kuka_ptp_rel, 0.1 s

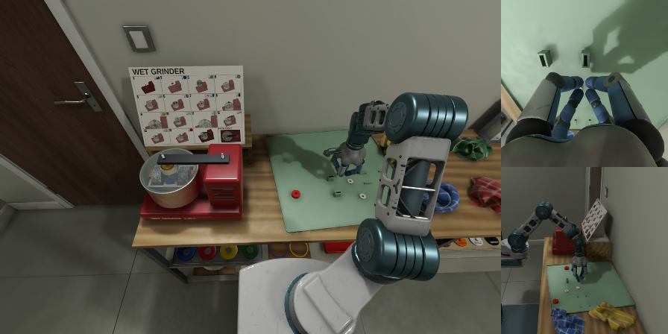R joints 56 -48 35 103 7 41 25, 546 -232 68, 1 -10 -100, 78 -62 7, 13, tips 0 -16 158, 16 0 157, 0 16 157, -16 0 157. Torso joints 591. Base. Camera 16 162 776, 62 0 -79, -1 -100 0

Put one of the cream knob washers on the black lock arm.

PTP_REL {A1 -0.01, A2 0.21, A3 0.23, A4 -0.28, A5 -0.02, A6 0.04, A7 -0.19}
GRIP(13.0)
